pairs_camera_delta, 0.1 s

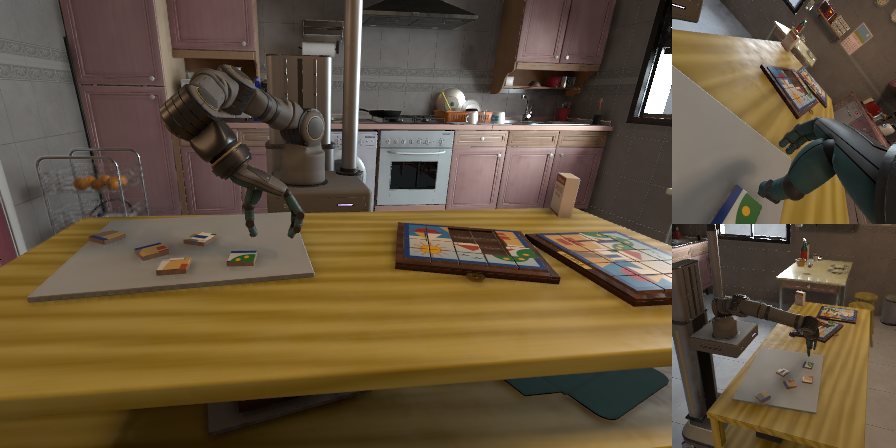R -106 10 604, 1 94 33, 100 -3 6, 50, tips 12 8 104, 18 70 105, 3 70 105. Base. Camera 1095, 2 -94 -33

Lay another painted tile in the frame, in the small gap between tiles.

position x=-42 y=+13 z=-3 rotation rx=+0.1 ry=-1.6 rz=+0.0 grip=-1 thumb thumb_x=+0 thumb_y=+0 thumb_z=+0 index index_x=+0 index_y=+0 index_z=+0 middle middle_x=+0 middle_y=+0 middle_z=+0 | base forward=+0 left=+0 turn_left=+0.0
